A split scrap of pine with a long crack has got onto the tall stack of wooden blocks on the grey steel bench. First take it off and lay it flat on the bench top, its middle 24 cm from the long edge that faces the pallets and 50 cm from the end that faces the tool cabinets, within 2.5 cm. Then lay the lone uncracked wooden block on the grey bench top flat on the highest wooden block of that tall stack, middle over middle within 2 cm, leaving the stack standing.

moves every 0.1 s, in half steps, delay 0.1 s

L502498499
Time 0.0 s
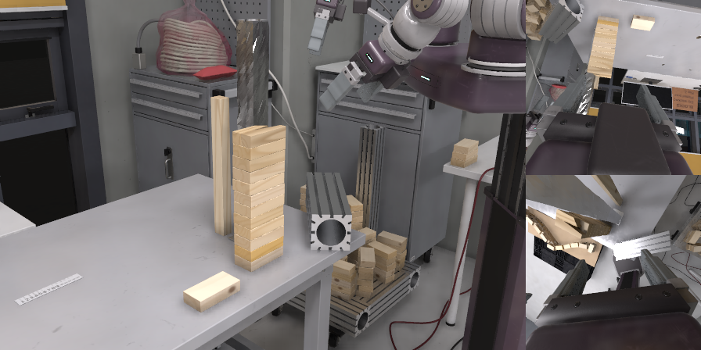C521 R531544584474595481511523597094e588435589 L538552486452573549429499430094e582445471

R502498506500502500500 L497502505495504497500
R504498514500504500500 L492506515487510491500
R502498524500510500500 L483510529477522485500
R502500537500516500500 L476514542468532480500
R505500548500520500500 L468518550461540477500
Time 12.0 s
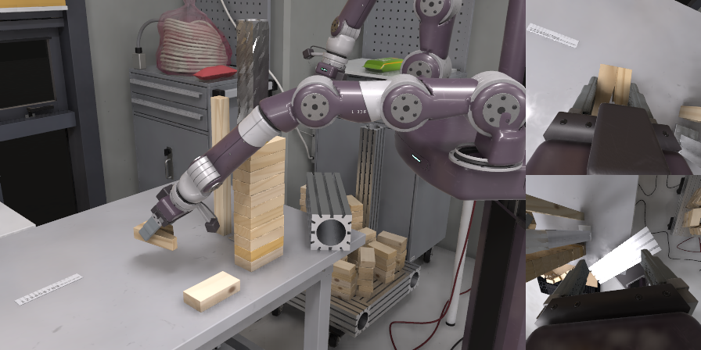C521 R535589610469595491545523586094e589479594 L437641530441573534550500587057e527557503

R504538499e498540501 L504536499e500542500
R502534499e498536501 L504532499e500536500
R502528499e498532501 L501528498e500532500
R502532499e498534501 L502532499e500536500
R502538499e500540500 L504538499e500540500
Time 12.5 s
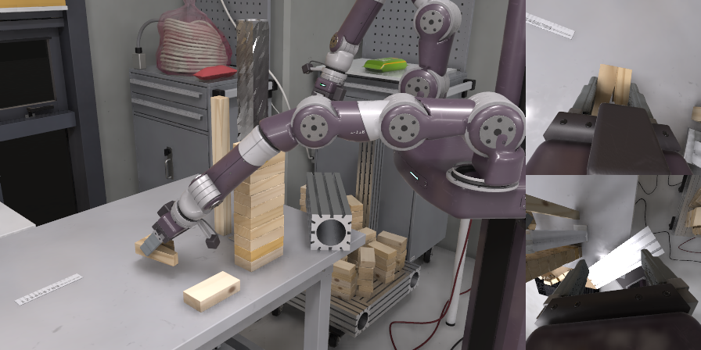C521 R535599610469595491545523586094e589489594 L437651530441573534550500587057e527567503

R501534498e505542497 L502532499e500536500
R502524499e509534494 L503524497e500528500
R504514499e503522497 L504514499
hold
hold
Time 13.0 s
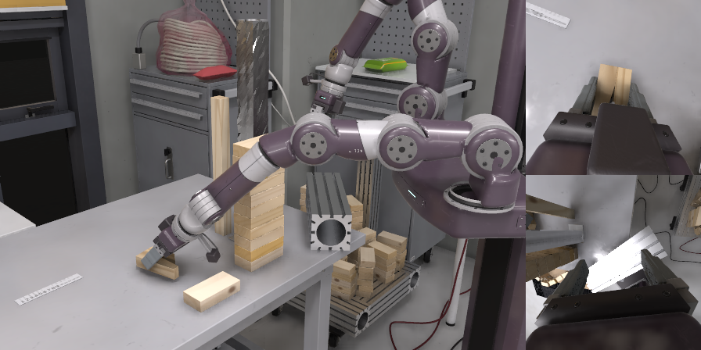C521 R535607610469595491545523587094e591498593 L437659530441573534550500587057e527575503

hold
hold
hold
hold
L503502497
L503506497
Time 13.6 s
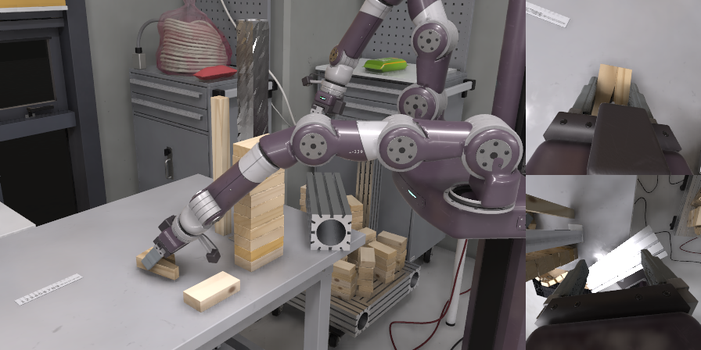C521 R535607610469595491545523586094e591498593 L437659530441573534550500587057e527575503

L502508499
L502506499
L502506499
L502506499
L504498499
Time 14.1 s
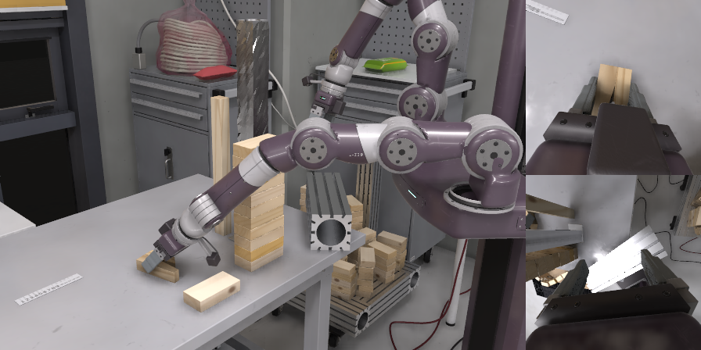C521 R535607610469595491545523586094e591498593 L437661530441573534550500587057e527577503

hold
hold
hold
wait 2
L502498499500500500524
hold
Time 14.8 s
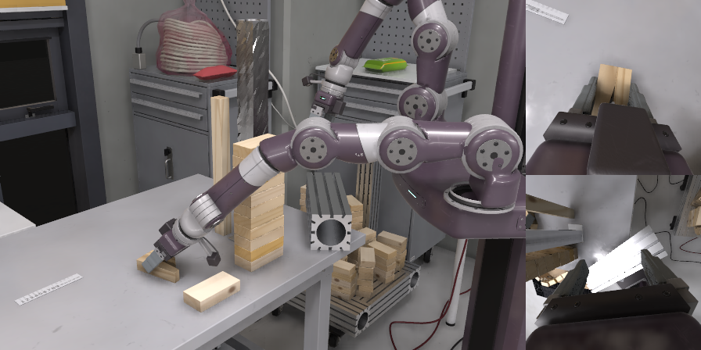C521 R535607610469595491545523586094e591498593 L438661530441573534550500587057e527577503

hold
hold
L501494498
L503478497
L505462497
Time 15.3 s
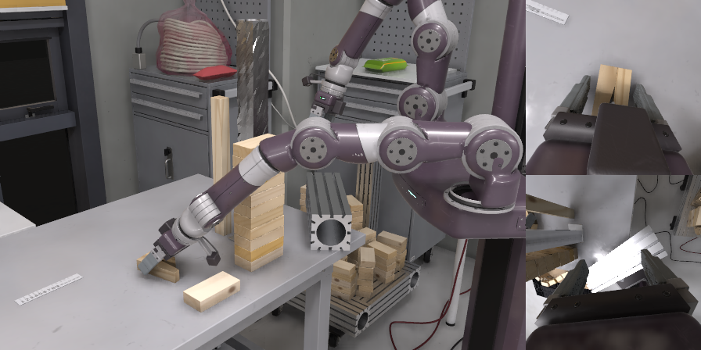C521 R535607610469595491545523586094e591498593 L437660530441573534550500587081e527577503

L510456491494504500500
L514460484486512495500
L518468481477522492500
L519480478468530488504
L522488473461536488500
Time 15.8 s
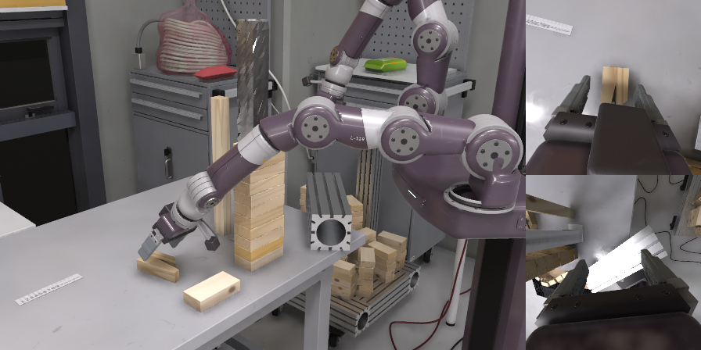C521 R535607610469595491545523586094e591498593 L440651527447579531560508580081e527566502

L525492469459538486500
L528494464460540488500
L529498461461542488500
L529500461463544487500
L531504461464544489500
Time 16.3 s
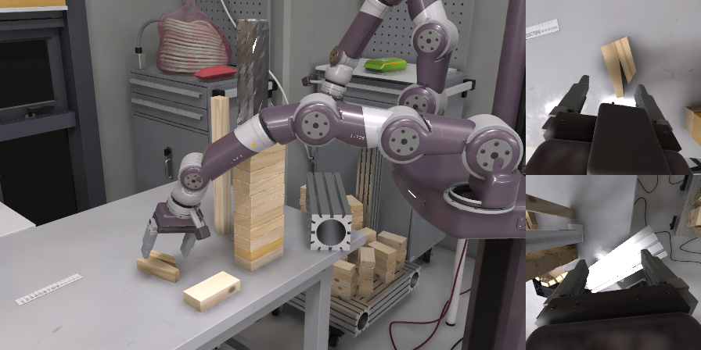C521 R535607610469595491545523586094e591498593 L446649519466592517585523547085e528565501

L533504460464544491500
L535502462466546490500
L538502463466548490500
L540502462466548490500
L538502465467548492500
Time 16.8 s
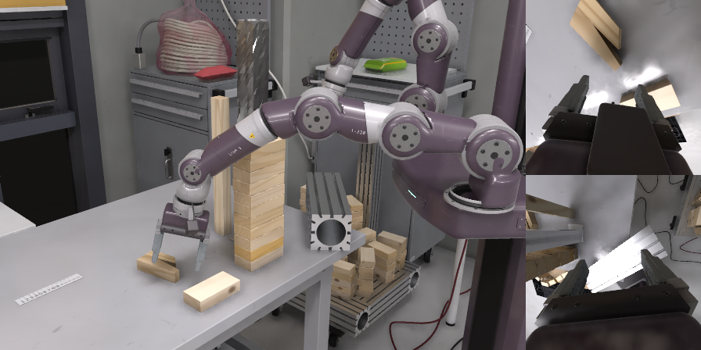C521 R535607610469595491545523586094e591498593 L455650509477597500597523500085e528562501

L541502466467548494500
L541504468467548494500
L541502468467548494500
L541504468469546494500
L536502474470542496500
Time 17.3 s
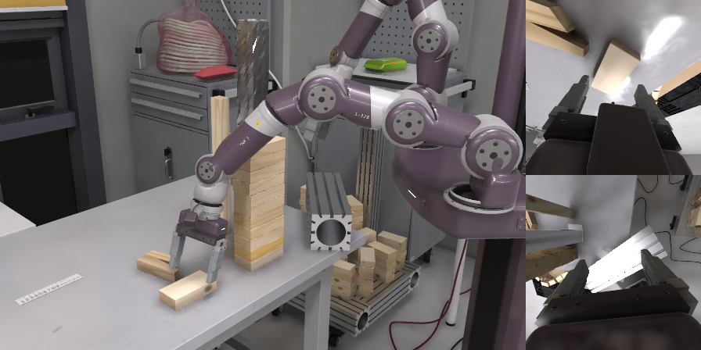C521 R535607610469595491545523586094e591498593 L465651500478596481588511453085e530553503

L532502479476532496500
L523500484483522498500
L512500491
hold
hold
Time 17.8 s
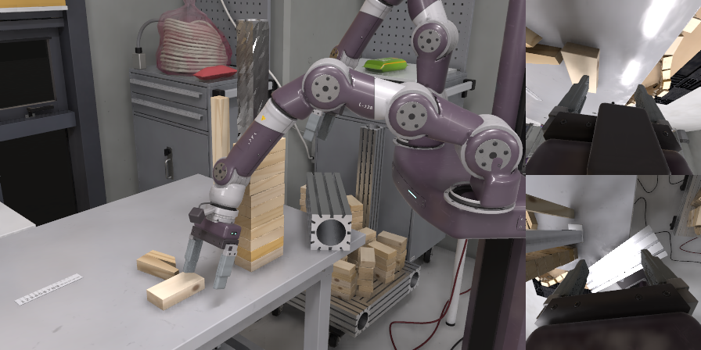C521 R535607610469595491545523586094e591498593 L470652496475593472576501435085e532548505

hold
hold
L501498498
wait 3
L486498502498502501496
L468500504
L447502510498502501500
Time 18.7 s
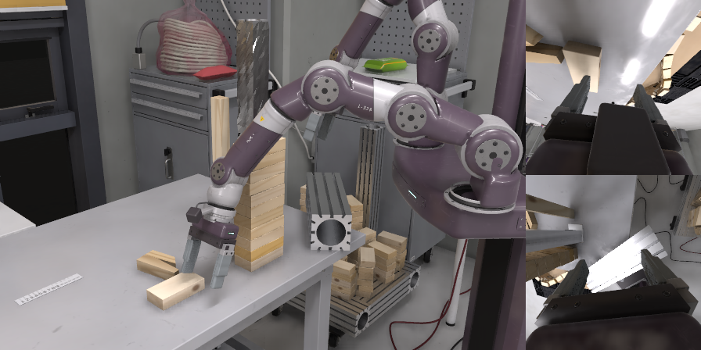C521 R536607610469595491545523586094e591498593 L468652497475592471575500434081e532549505

L433504512497502503500
L435514511
L444522509
L466530503499502502500
L485534498
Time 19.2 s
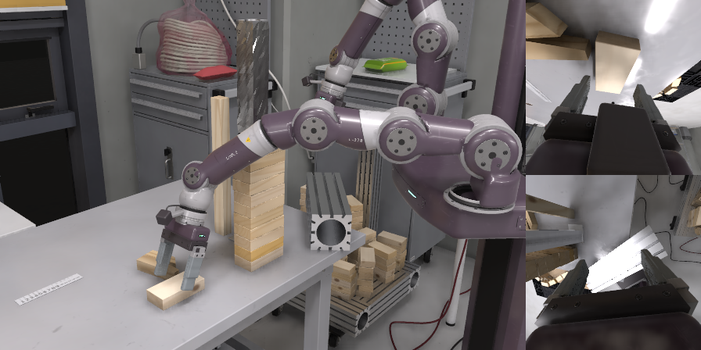C521 R535607610469595491545523586094e591498593 L452656499474592470575499434081e528569506

L495530497
L499522496
L501512498
hold
hold
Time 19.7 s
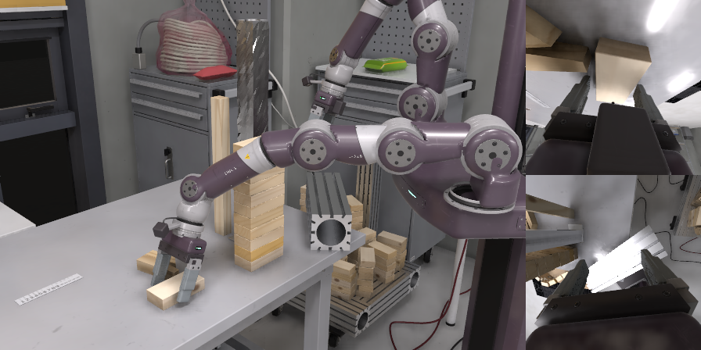C521 R535607610469595491545523586094e591498593 L451662499474591469574499433081e528579506

L502498499501500502460
L502498499501500502460
L502498499500500500460
L502498499500500500490
L501496498500500500490
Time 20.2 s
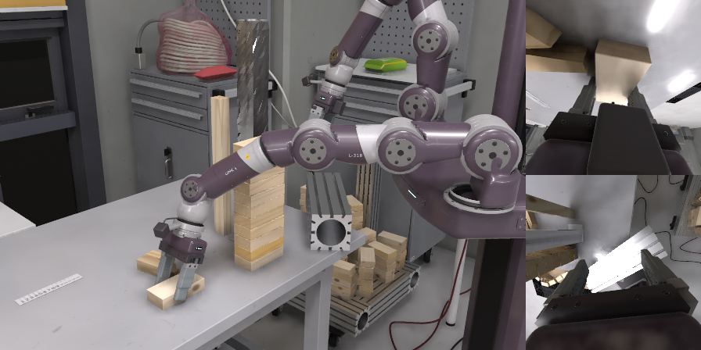C521 R535607610469595491545523586094e591498593 L451662499473591469574499433056e528579506

L501486498500500500490
L502474499
L505460497
L509454494
L511458493
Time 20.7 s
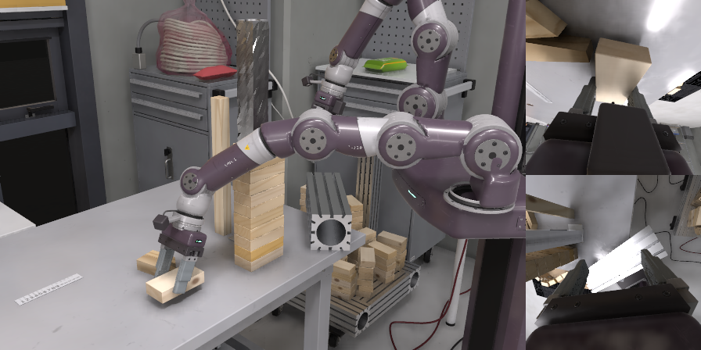C521 R535607610469595491545523586094e591498593 L451657498473591469574500433056e528573506

L511470493
L507484496
hold
hold
hold
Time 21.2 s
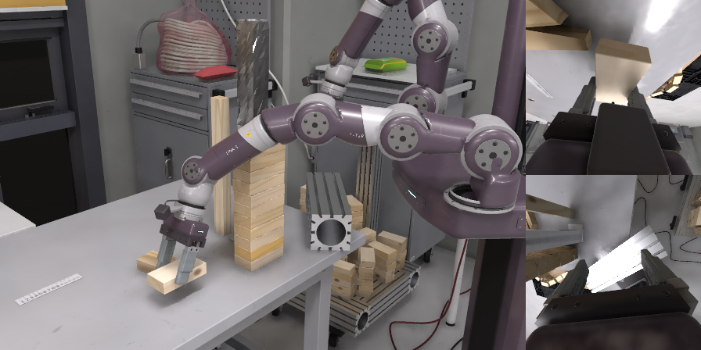C521 R535607610469595491545523586094e591498593 L452652498473591469574499433056e528566505

R502490499e498492501 L502490499e500496500
R502478499e498480501 L501478498e500484500
R502466499e500468500 L501464498e500470500
R502454499e503460497 L502452499e500458500
R504444499e507454496 L504444499e500450500
R504448499e501454498 L504448499e500454500
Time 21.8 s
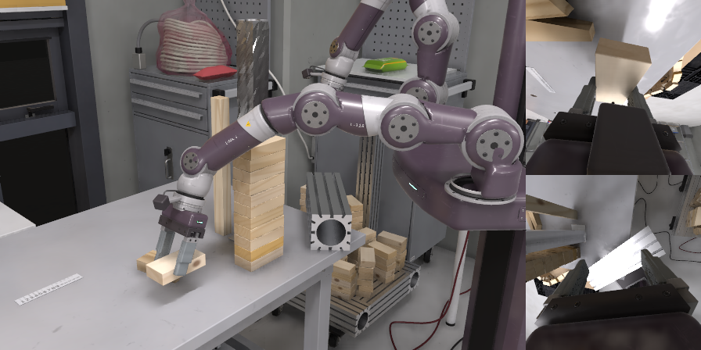C521 R535600610469595491545523586094e591492592 L452645497473591469574499433056e528559505

R501456498e498458501 L502456499e500462500
R499460498e496460501 L502458499e500464500
R502464499e497464503 L502462499e500466500
R504466499e498468501 L502466499e500468500
R502460499e500462500 L502460499e498464501
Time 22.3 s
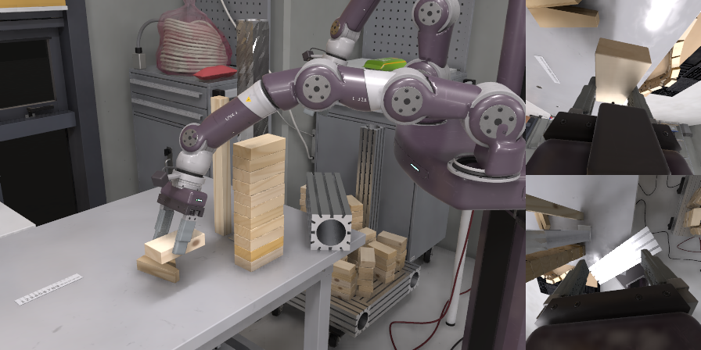C521 R535589610469595491545523587094e592481592 L452633497473591469574499433056e528548505

R502454499e498456501 L502452499e500458500
R504454499e498456501 L504454499e500458500
R504460499e498460501 L504458499e500462500
R502464499e496464501 L502464499e500468500
R501464498e495464503 L502464499e498468501
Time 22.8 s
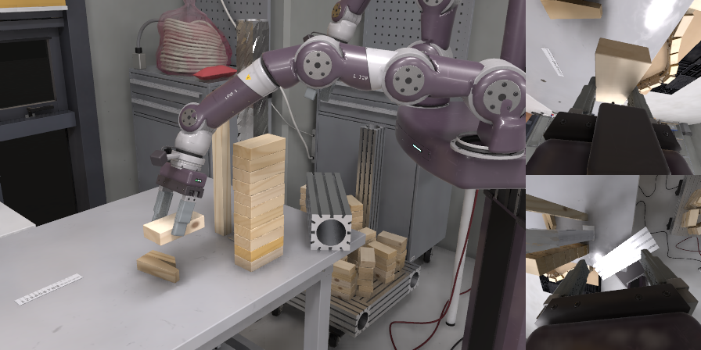C521 R536578610469595491545523587094e592470592 L452622498473591469574500433056e528537505

R501468498e488462507 L503468497e498470501
R502482499e489476507 L503480497e498482499
R502494499
hold
L502496499
